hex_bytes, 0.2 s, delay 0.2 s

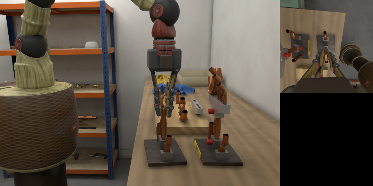R 67 199 660, -1 100 0, -100 -1 -6, 16. Camera 345, 0 22 98, 100 2 0

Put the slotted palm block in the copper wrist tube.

7D67E769B80F810800AB8
